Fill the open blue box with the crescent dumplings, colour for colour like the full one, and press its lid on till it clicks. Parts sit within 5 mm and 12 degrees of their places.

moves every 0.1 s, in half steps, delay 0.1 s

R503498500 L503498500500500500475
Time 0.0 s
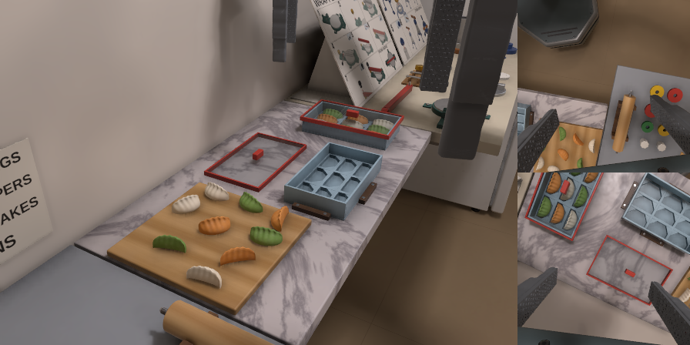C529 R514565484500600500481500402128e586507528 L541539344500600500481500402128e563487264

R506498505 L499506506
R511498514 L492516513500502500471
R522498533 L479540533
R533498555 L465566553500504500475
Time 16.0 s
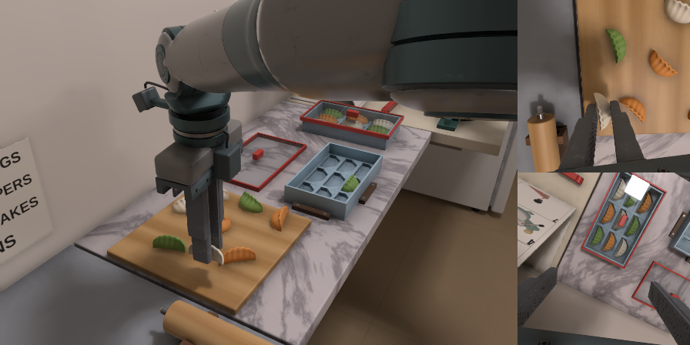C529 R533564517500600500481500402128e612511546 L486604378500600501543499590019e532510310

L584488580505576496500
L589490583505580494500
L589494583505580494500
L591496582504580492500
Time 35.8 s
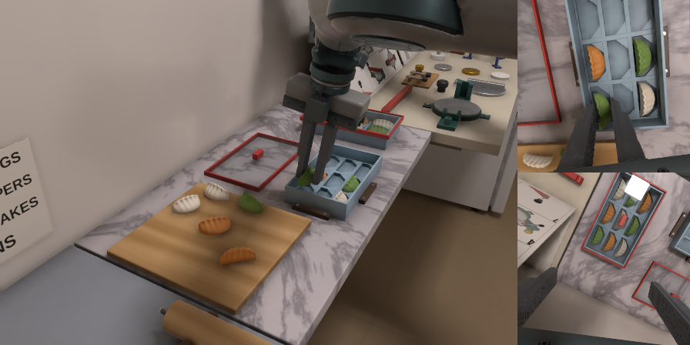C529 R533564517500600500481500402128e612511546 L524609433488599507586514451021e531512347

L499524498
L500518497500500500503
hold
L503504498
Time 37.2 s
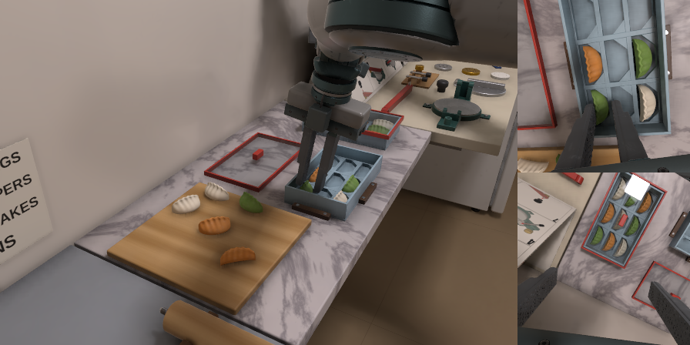C529 R533564517500600500481500402128e612511546 L525610432488599507586514451024e531513348

L473470487499508498500e499492486
L433482480498516494500e497506482
L399486475497522492500e495518484
L379490468494526492500
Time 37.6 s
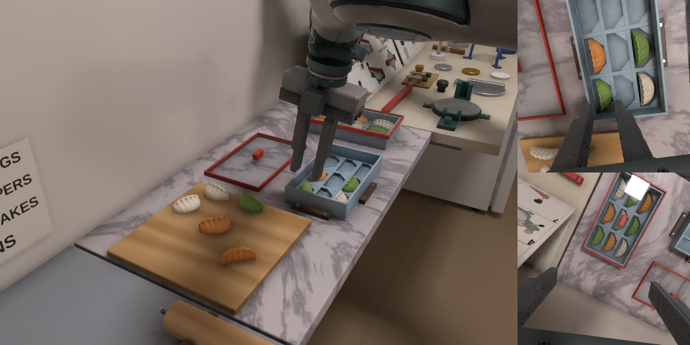C529 R533564517500600500481500402128e612511546 L521603431489599507584513447030e531509345

L374494464495528494500
L374498464494528495500
L374502464494528495500
L379508468494526495500
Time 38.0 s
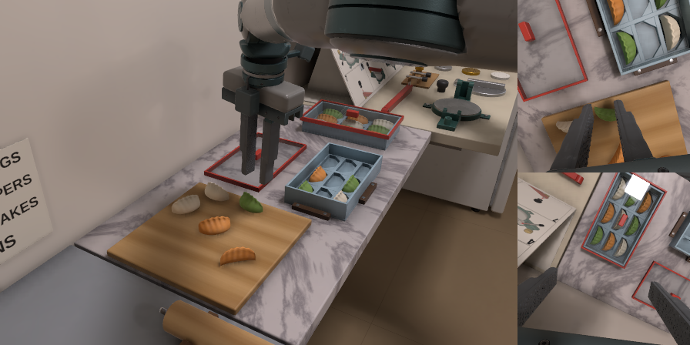C529 R533564517500600500481500402128e612511546 L498602425495600505575507434030e530514343

L383512470495526496500
L407512475495522496500
L432512478494518499500
L460508487
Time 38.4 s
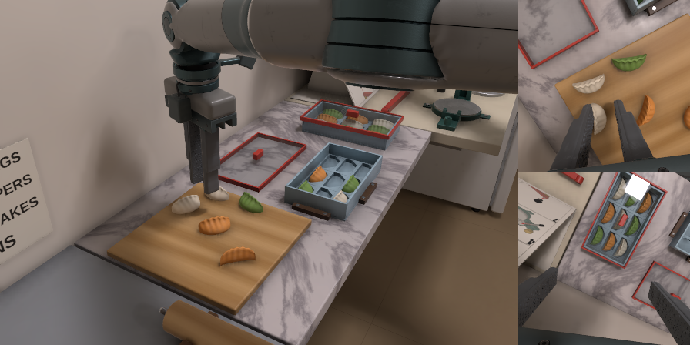C529 R533564517500600500481500402128e612511546 L477604420500600502563501423030e531522353

hold
L498498497500502503500
hold
hold
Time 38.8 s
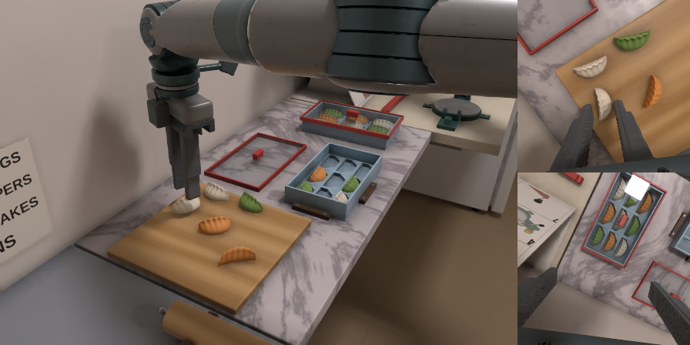C529 R533564517500600500481500402128e612511546 L472606418501600500560500420030e532525358

L500520497
L500542497
L503548498
L503536498
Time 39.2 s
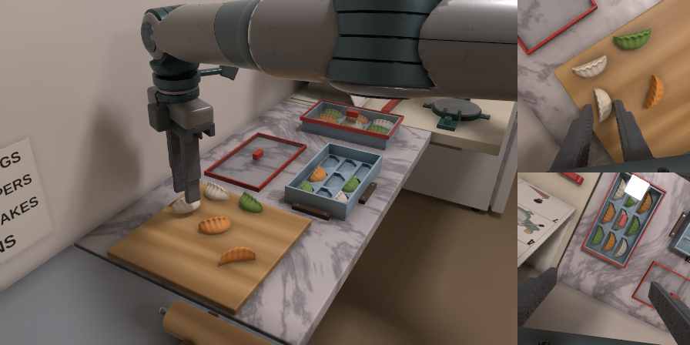C529 R533564517500600500481500402128e612511546 L472609418500600500560500420030e532527359

L502516496
L503506498
L503500498
L503498498501500502497
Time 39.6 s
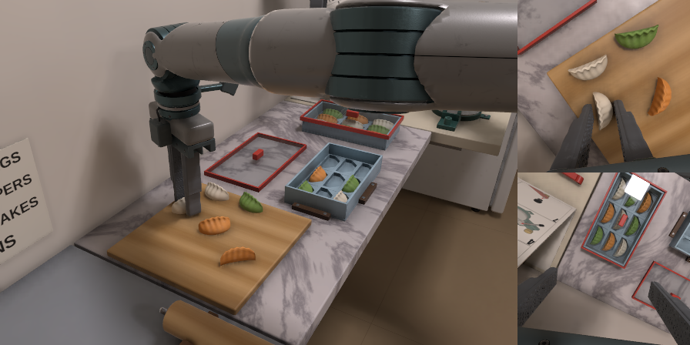C529 R533564517500600500481500402128e612511546 L472614418500600500560500420030e532530359

L503498498501500502496
hold
L503498498500500500497
hold
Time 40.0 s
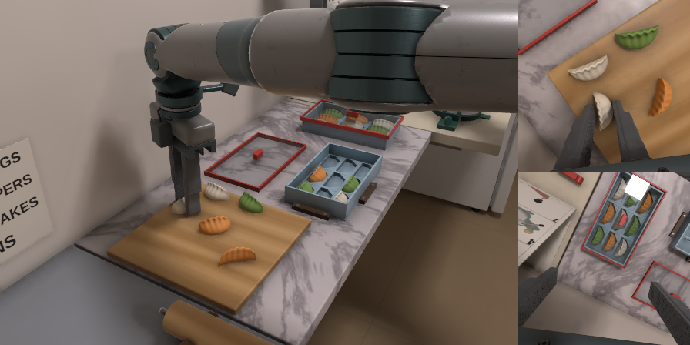C529 R533564517500600500481500402128e612511546 L472614418499600500560501420026e532530359

L503498498500500500497
hold
hold
hold
hold
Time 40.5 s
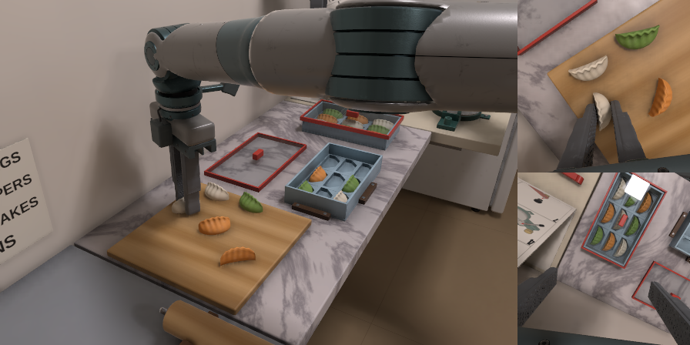C529 R533564517500600500481500402128e612511546 L472614418500600500560501420021e532530359

L503498498500500500497
L503498498500500500496
L503498498500500500508
hold
L503498498500500500508
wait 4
L504484495
L504468495
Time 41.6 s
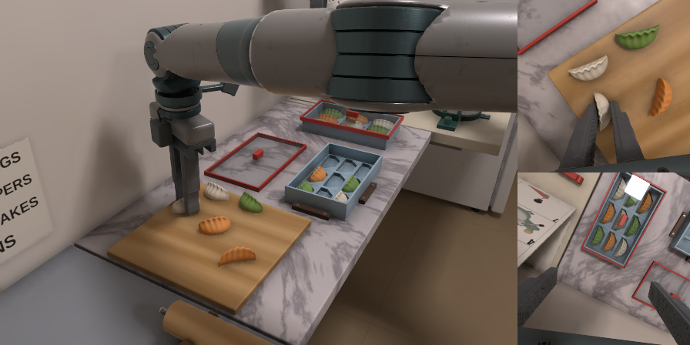C529 R533564517500600500481500402128e612511546 L472614419500600500560500420019e532530359

L504448495
L508440497
L516450501502498499500
L533468508502494499500
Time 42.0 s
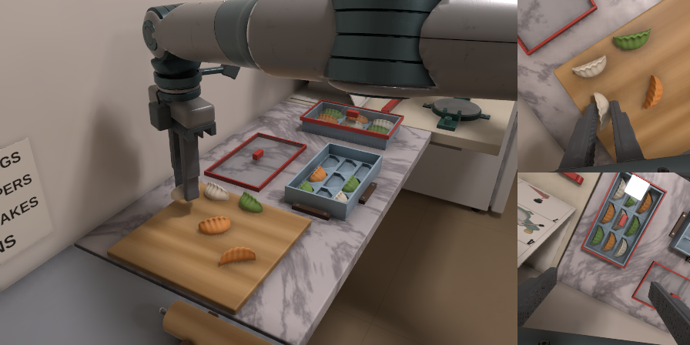C529 R533564517500600500481500402128e612511546 L472605418500600500560500420019e532525357

L563482521500488500500
L590486531500484500500
L607488538499482498500
L613488538500480497500e502470489
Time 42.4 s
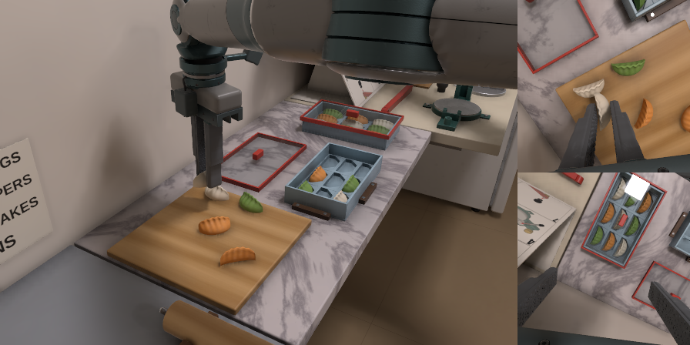C529 R533564517500600500481500402128e612511546 L483602422499600500565501424019e531520352

L614494540500480497500
L614494540502480499500
L614498540502482499500
L613498538502480499500
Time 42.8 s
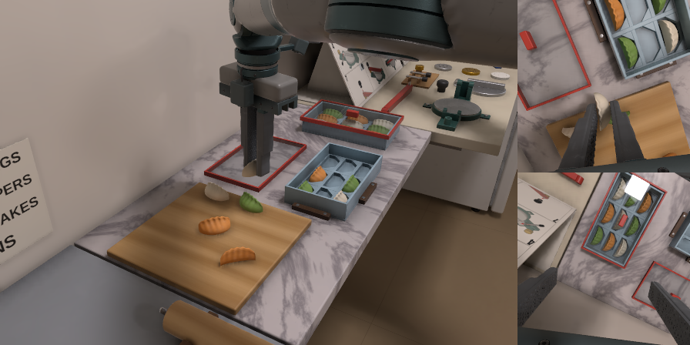C529 R533564517500600500481500402128e612511546 L503601430499600500574501433019e531515351

L613504538500480497500
L614506540500480497500
L614508540499482498500
L609510539500482500500e512490543
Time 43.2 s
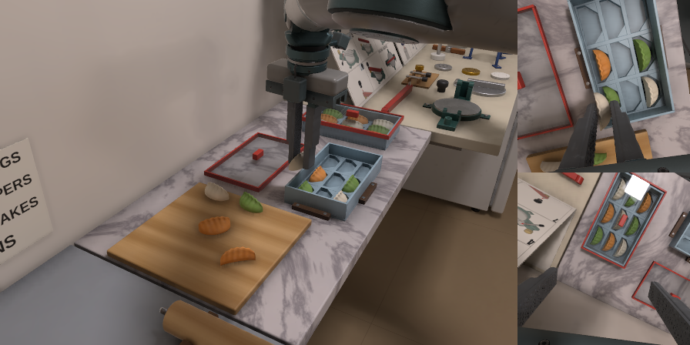C529 R533564517500600500481500402128e612511546 L523602437500600500582500443019e532512354

L587510530500484500500
L560508520502488499500
L532504509
hold
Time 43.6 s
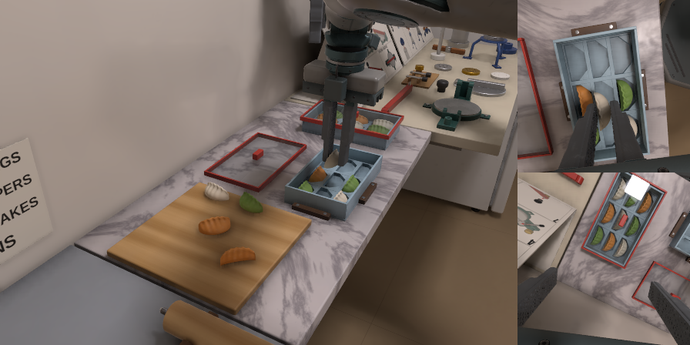C529 R533564517500600500481500402128e612511546 L538604443500600500587500450019e534510361

hold
L503498498
hold
L503502498
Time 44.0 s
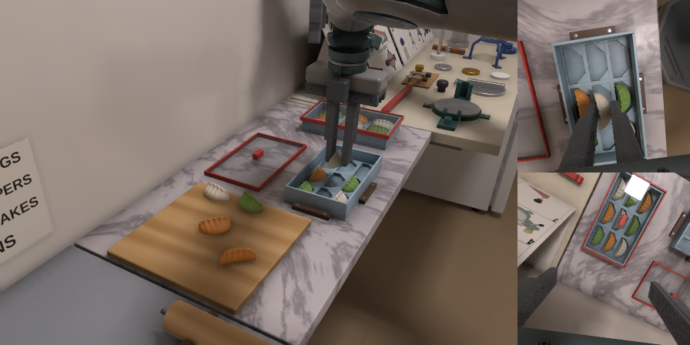C529 R533564517500600500481500402128e612511546 L538604443500600501587500451019e534510361

L502520499
L500540500498500501500
L500546500
L500538500
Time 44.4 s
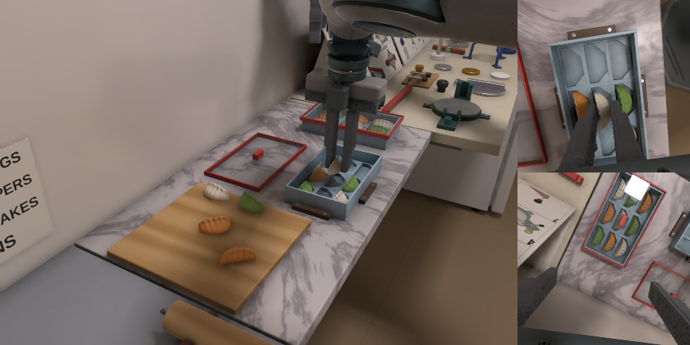C529 R533564517500600500481500402128e612511546 L538609443500600500587500451019e534512362

L500526497
L502518496500500500510
L500508497500500500503
L503504498500500500497
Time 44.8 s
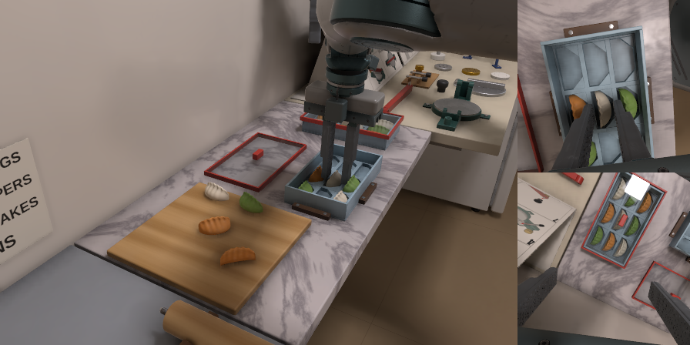C529 R533564517500600500481500402128e612511546 L538614443500600500587500451025e534516364

L502500499
hold
L500496497501500502497
hold
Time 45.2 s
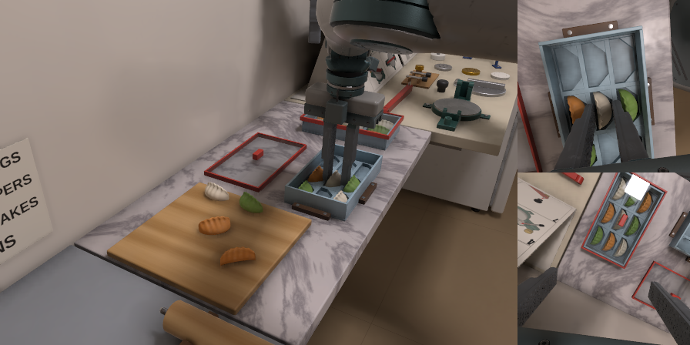C529 R533564517500600500481500402128e612511546 L538614443500600500587500451025e534517364

hold
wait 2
L502488499
L502472499
L502450499
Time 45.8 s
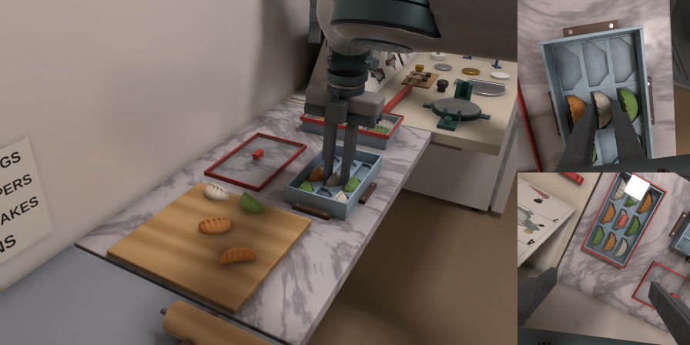C529 R533564517500600500481500402128e612511546 L538614443499600500587500451022e534516363

L500436497500498500508
L491448494500488500500
L473468490500476500500
L443484483502456499500
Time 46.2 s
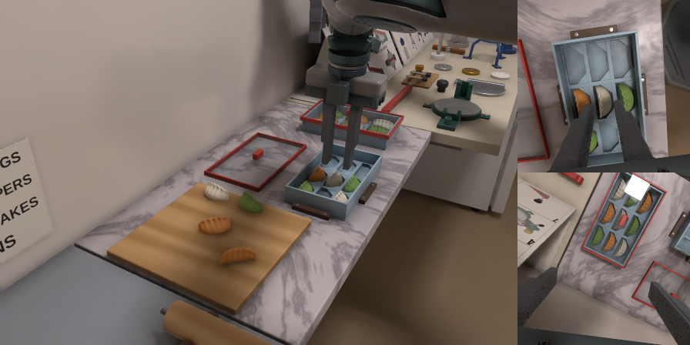C529 R533564517500600500481500402128e612511546 L538605443499600500588501452030e534511362

L414488474502438499500
L395490468500428500500e495500484
L392492468500424500500
L390494469500424500500
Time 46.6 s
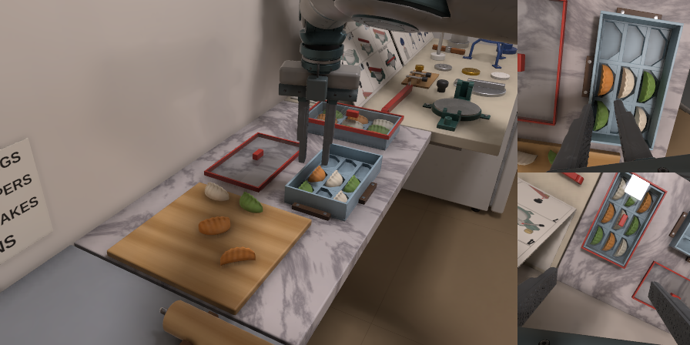C529 R533564517500600500481500402128e612511546 L524603440500600500599500484030e533510358

L392498468500424500500
L390502469498424501500
L390506469500424503500
L390508469500424503500
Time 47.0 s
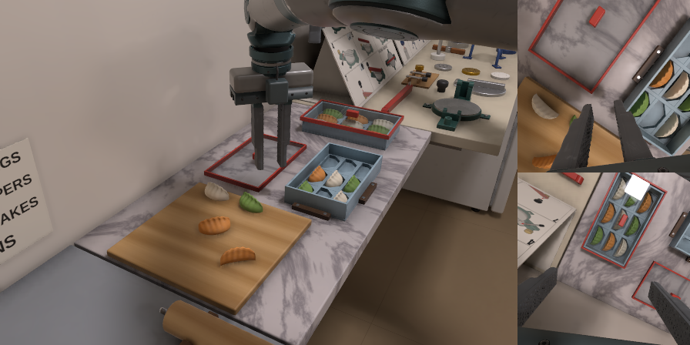C529 R533564517500600500481500402128e612511546 L504602435501600500595499531030e532512357

L395512468500428503500
L417512475501440502500
L444510482501456502500
L473504490500476503500
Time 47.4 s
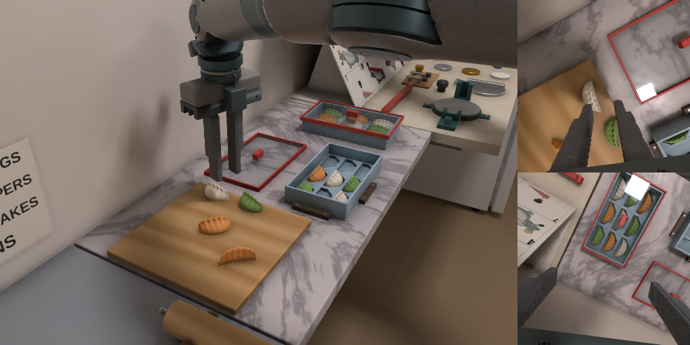C529 R533564517500600500481500402128e612511546 L486604430501600500572500569030e533518361

L491500494500490503500
hold
hold
hold
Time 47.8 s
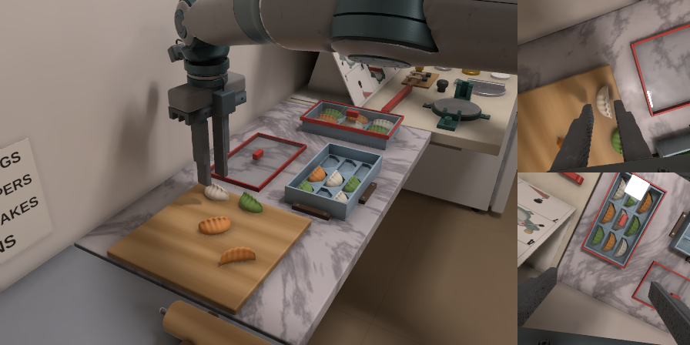C529 R533564517500600500481500402128e612511546 L482605429500600500564500577030e533520362

L502520499501502502500
L500542497
L502548496
L503536498
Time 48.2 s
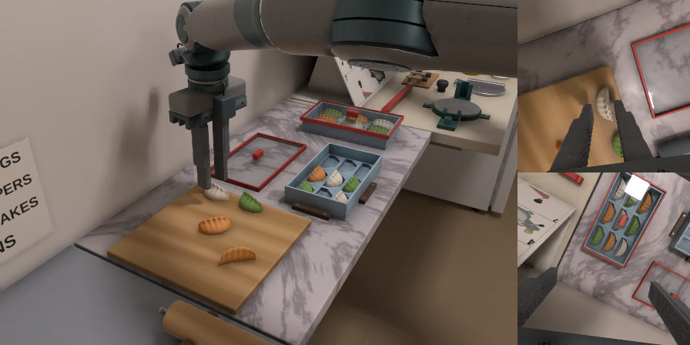C529 R533564517500600500481500402128e612511546 L482609429500600500565500576030e533521362

L502518499
hold
hold
L502498496500502500497
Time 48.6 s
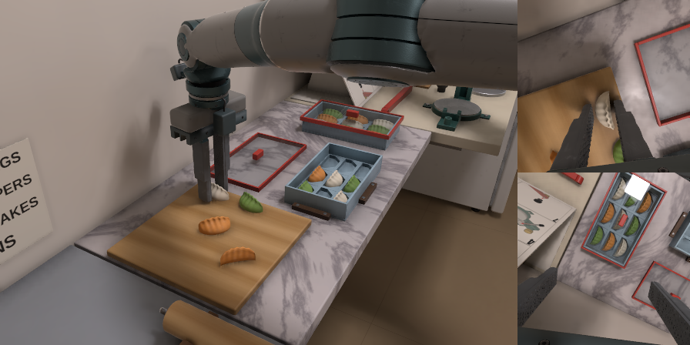C529 R533564517500600500481500402128e612511546 L482614429500600500565500576030e533525363

L502498496500502500496
hold
L503496498500500500497
hold
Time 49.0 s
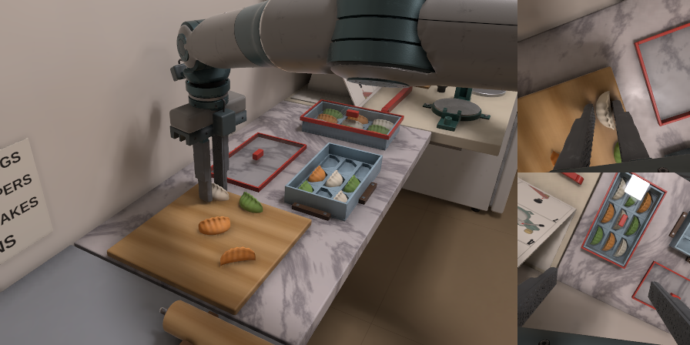C529 R533564517500600500481500402128e612511546 L482614429500600500566500575026e533525363

L503496498500500500497
hold
hold
hold
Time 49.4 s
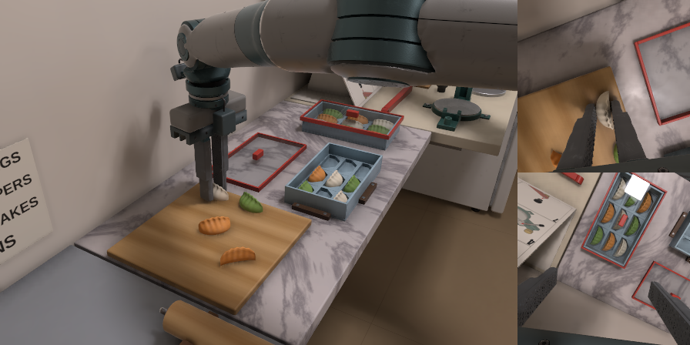C529 R533564517500600500481500402128e612511546 L482614429500600500566500575021e533525363

hold
L503498498500500500497
L503498498500500500496
L503498498500500500508
hold
L500498497501500502508
hold
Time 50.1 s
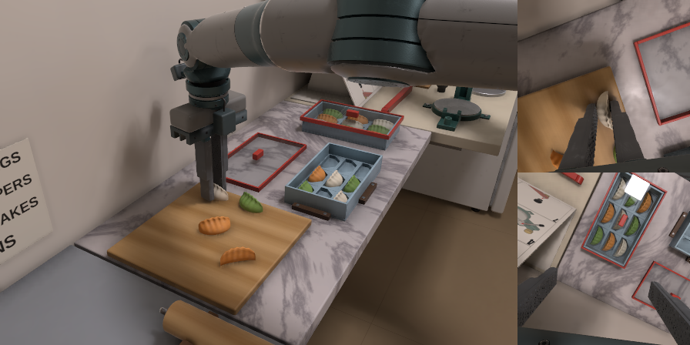C529 R533564517500600500481500402128e612511546 L482614429500600500566500575019e533525363

hold
L503498498
L503498498
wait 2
L502498496500498500500
L502496496500498497500
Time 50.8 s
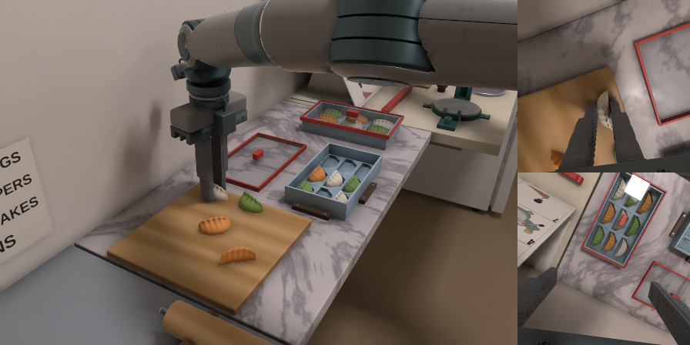C529 R533564517500600500481500402128e612511546 L482614429499600500566500575019e533524363

L502486496
L503470498
L503450498
L504440499500498500500
